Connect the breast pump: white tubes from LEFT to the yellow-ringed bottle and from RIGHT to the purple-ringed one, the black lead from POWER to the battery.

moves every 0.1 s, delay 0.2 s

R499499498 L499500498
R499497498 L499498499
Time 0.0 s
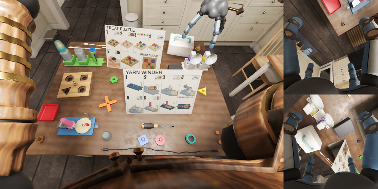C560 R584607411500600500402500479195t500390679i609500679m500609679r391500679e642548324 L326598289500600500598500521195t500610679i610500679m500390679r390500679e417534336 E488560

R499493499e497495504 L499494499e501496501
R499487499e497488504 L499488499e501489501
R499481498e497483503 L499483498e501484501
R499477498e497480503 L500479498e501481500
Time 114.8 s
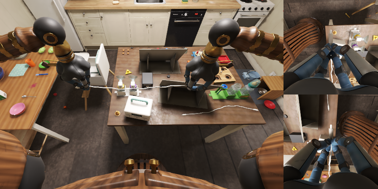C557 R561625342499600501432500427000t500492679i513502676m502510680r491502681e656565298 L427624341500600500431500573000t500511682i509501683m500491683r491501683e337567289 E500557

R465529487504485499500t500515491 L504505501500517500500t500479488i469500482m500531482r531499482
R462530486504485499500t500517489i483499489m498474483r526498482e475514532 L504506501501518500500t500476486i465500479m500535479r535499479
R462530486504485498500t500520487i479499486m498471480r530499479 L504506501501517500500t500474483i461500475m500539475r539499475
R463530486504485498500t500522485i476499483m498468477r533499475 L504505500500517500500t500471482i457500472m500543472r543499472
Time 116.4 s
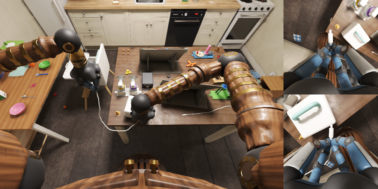C557 R499679323505597524516523404000t500492679i512502676m502510680r491502681e590593345 L434635346500600500526500597000t500511682i508501683m499492683r491502683e342573297 E500557

R465531491503485496500 L506506503501517500500
R465530491503486496500 L506506503501517500500
R467529490503487496500 L507508503501516500500
R473527492502489496500 L507512503502514500500
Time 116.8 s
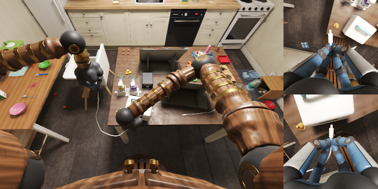C557 R483694319507595530539525411000t500492679i512502676m502510680r491501681e565599347 L436639348500600500550500586000t500511682i508501683m499492683r491502683e344574300 E500557

R480524493502491497500t500526482i471498479r539498469 L507517504503510500500e504513503
R488520496501494499500 L508524504505506500500e504518501
R494516498500497500500 L509529503506503500500t500469480i457499470m501543471r544498470e503520499
R498514499 L509532503507502500500t500468479i455499468m501545469r546498468e504521498
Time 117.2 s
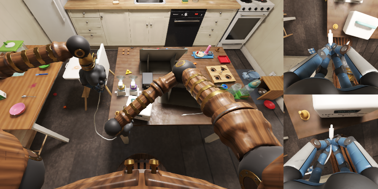C557 R471706316508593535555525420000t500492679i512502676m502510680r491502680e547604345 L439644350500600502567498574000t500511682i508501683m499492683r491502683e346576302 E500557

R500513498t500524484i474498482m498465474r536498473 L509534503508501500500t500467478i453499467m501547467r548498466
R501513499t500518488i482498488m498473481r528498480 L508534504508500500500
R502513499t500513493i489498494m498480488r521498487 L508534504508499500500
R502511500 L509533506508499500500
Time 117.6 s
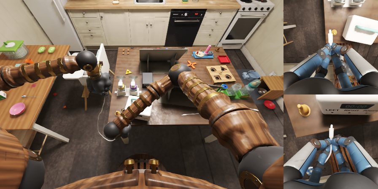C557 R468713316508593535557525422000t500492679i512502676m502510680r491502680e544608343 L442659353500599512570492571000t500511682i508501683m499492683r491502683e348585302 E500557

R501508501 L509532509507500500500
R501506502i488498493 L510531512506500500500
R502505502 L511530514506500500500
R502503503 L511530515506500500500
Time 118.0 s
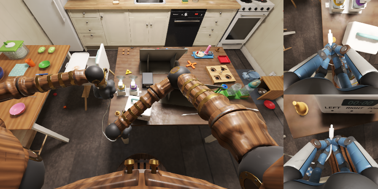C557 R469719316507593535557525422000t500492680i513502677m502511680r490502681e544610342 L445674357500598522570485570000t500511682i508501683m499492683r491502683e351595302 E500557

R502502503 L511529516506499500500
R502503503 L510529517506499500500
R502503502 L510528517505500500500
R501502501 L508524516504500499500e512518502
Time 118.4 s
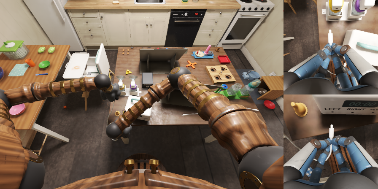C557 R469721318507594535557525422000t500492680i513502677m502511680r490502681e545611342 L450688364499596530570479568000t500511682i508501683m499492683r491502683e356603304 E500557

R501500501 L506520514503500499500e510515501
R501500500 L503513510502500500500
L502507507502500500500
L501503503t500469480i456499470m501543470r544498470
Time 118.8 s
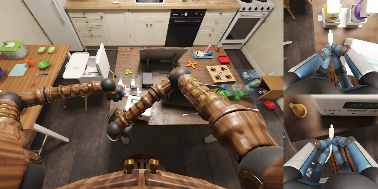C557 R469722319507594535557525422000t500492680i513502677m502511680r490502681e545611342 L453699372500594534570476567000t500511682i508501683m499492683r491502683e361610305 E500557

L501500500t500475485i465499479m501535479r536498478
Lt500481489i474499486m501526486r527498485
hold
hold
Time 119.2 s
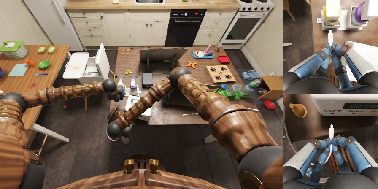C557 R469722319507594535557525422000t500492680i513502677m502511680r490502681e545611342 L453702374500593536570475567000t500511682i508501683m499492683r491502683e362612306 E500557

hold
R502499499 L502498499
L502498500
L502499500
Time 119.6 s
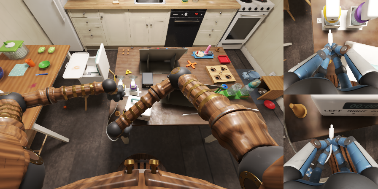C557 R469722319507594535557525422000t500492680i513502677m502511680r490502681e545611342 L453702374500593536570474567001t500511682i509500683m499491683r491502683e362612306 E500557

hold
hold
hold
hold
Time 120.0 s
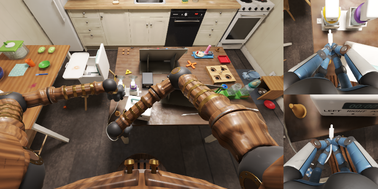C557 R469722319507594535557525422000t500492680i513502677m502511680r490502681e545611342 L453702375500593536570474567001t500511682i509500683m499491683r491502683e362612306 E500557

L502500502498502501500
L502502505496503502500
L502503507496503502500
L503502506496503501500
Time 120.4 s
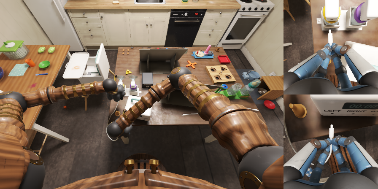C557 R469722319507594535557525422000t500492680i513502677m502511680r490502681e545611342 L454702375500594535571476566001t500511682i509500683m499491683r491502683e363611307 E500557

L503500503
R501499499
hold
hold
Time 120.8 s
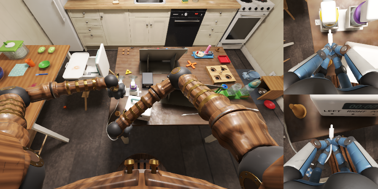C557 R469722319507594535557525422000t500492680i513502677m502511680r490502681e545611341 L454703378499595530574481565001t500512682i509500683m499491683r491502683e365609311 E500557

hold
L501499500
L501499501
L501499503
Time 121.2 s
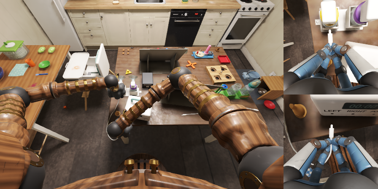C557 R469722319507594535557525422000t500492680i513502677m502511680r490502681e545611342 L454703378499595530574480565001t500512682i509500683m499491683r491502683e365609311 E500557

L501499503
L501499503
L501499503
L501499504
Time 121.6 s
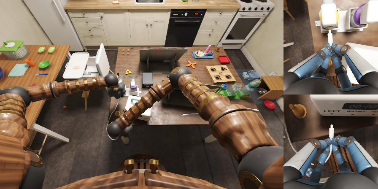C557 R469722319507594535557525422000t500492680i513502677m502511680r490502681e545611342 L454703379499595530574480565001t500512682i509500683m499491683r491502683e366609311 E500557

L501499504
L501499503
L501498503
L501498503
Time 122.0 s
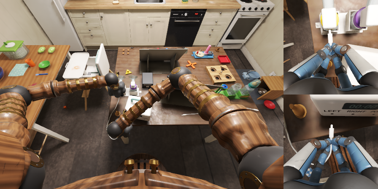C557 R469722319507594535557525422000t500492680i513502677m502511680r490502681e545611342 L454703381499595530574480565001t500512682i509500683m499491683r491502683e366609312 E500557

L501499503
L501499504
Lt500478487i469500482m501531482r531498482
L501499499t500474484i463500477m501537477r537498477
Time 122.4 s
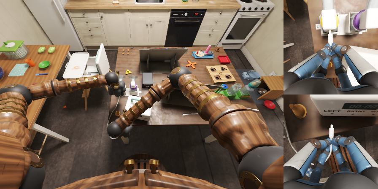C557 R469722319507594535557525422000t500492680i513502677m502511680r490502681e545611342 L454703383499596530574480565001t500511682i509500683m499491683r491502683e367608313 E500557

Lt500473483i462500475m501539475r539498475
hold
hold
hold
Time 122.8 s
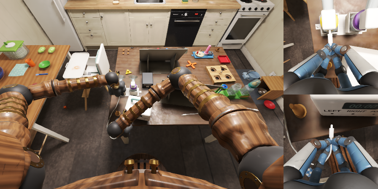C557 R469722319507594535557525422000t500492680i513502677m502511680r490502681e545611342 L454703383499595530574480565000t500511682i508500683m499491683r491502683e367608313 E500557

Li462500476
Lt500471482i459500472m501542472r543498472
L500499498t500469479i455500468m501546468r546498468
L500499496t500468478i453500466m501547466r548498466
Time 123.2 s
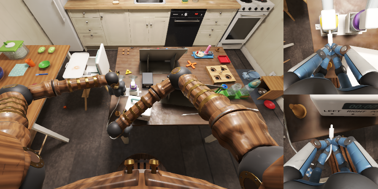C557 R469722319507594535557525422000t500492680i513502677m502511680r490502681e545611342 L454703383499595530574480565000t500511682i508500683m499491683r491502683e367608313 E500557

L500500496
hold
L501500500
L501500503
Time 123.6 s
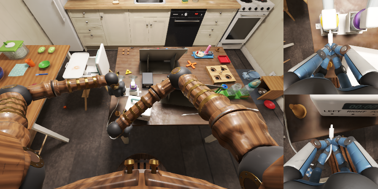C557 R469722319507594535557525422000t500492680i513502677m502511680r490502681e545611342 L454703382499595530574480565000t500511682i508500683m499491683r491502683e366609313 E500557

L501499504
L500499504
L500499503
hold
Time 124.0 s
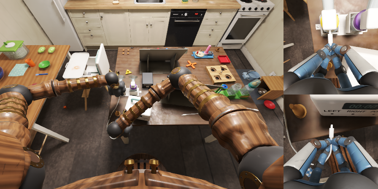C557 R469722319507594535557525422000t500492680i513502677m502511680r490502681e545611342 L454704383499595530574480565000t500511682i508500683m499491683r491501683e367609313 E500557

hold
L501499503
L501499505
L500498505
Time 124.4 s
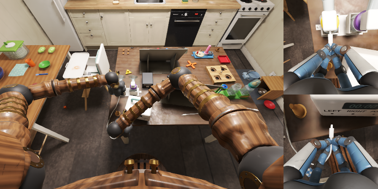C557 R469722319507594535557525422000t500492680i513502677m502511680r490502681e545611342 L454704384499596530574480565000t500511682i508500683m499491683r491501683e367608314 E500557

L500498506
L500498506
L500498506
L500498507
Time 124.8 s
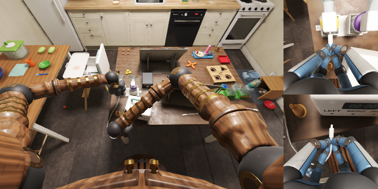C557 R469722320507593535557525422000t500492680i513502677m502511680r490502681e545611342 L454704385499596529574481565000t500510682i508500683m499491683r491501683e368608314 E500557

L500498508
Lm501548466
L500498508
hold
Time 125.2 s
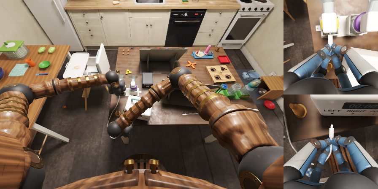C557 R469722320507593535557525422000t500492680i513502677m502511680r490502681e545611342 L454704385499596529574481565000t500510681i508499683m499490684r491501683e368608315 E500557

L499498508i454501467
hold
L500497508
hold
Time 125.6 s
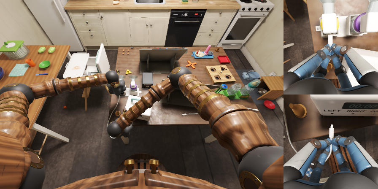C557 R469722320507593535557525422000t500492680i513502677m502511680r490502681e545611343 L454704386499596529574481565000t500510681i508499683m499490684r491501683e368608315 E500557

L500498508
hold
hold
hold
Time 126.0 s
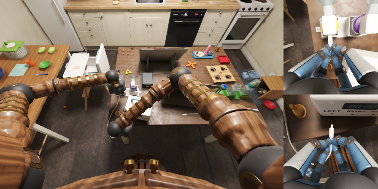C557 R469722320507594535557525422000t500492680i513502677m502511680r490502681e545611342 L454703386499596529574481565000t500510681i508499683m499490684r491501683e368608315 E500557

L499499504
L499499502
hold
L500499502
hold
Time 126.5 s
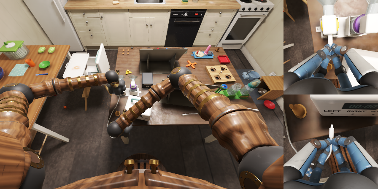C557 R469722320507594535557525422000t500492680i513502677m502511680r490502681e545611342 L454703386499596530574480565000t500510681i508499683m499490684r491501683e368608315 E500557

hold
L500499498
L500499495
L500500494
L501499494
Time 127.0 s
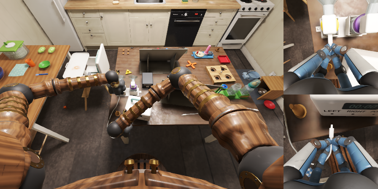C557 R469722320507594535557525422000t500492680i513502677m502511680r490502681e545611342 L454703385499595530574480565000t500510681i508500683m499491683r491501683e367608314 E500557

Lt500471481i457500470m501544470r544499470
Lt500476486i465500479m501536479r535499479
L501499498t500482490i474500485m501527485r527499485
hold
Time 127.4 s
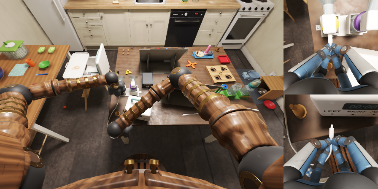C557 R469722319507594535557525422000t500492680i513502677m502511680r490502681e545611342 L454703383499595530574480565000t500510681i508500683m499491683r491501683e367608313 E500557

hold
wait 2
L500499498
hold
hold
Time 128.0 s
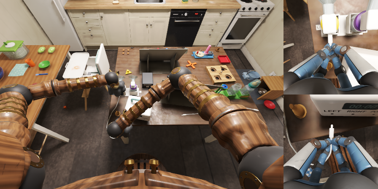C557 R469722319507594535557525422000t500492680i513502677m502511680r490502681e545611342 L454703383499595530574480565001t500511682i509500683m500490684r491501683e367608313 E500557

Lt500479487i469500482m500532482r531499482
Lt500476486i465500479m500536479r535499479
Lt500479487i469500482m500532481r531499482
Lt500492493i486500491m501513492r514499491
Lt500509499i506500496m501492498r494498497
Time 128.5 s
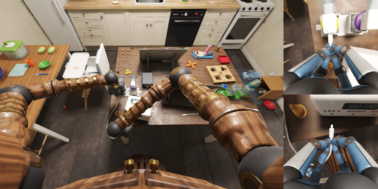C557 R469722319507594535557525422000t500492680i513502677m502511680r490502681e545611342 L453703383499595530574480565001t500511682i509500683m499491683r491501683e367608313 E500557

Lt500512498i514499495m500484498r486498496
Lt500511498i517499496m501479498r480498498
Li514500498m500491497r489499498
Lt500501499i505500500m500498498r497500499
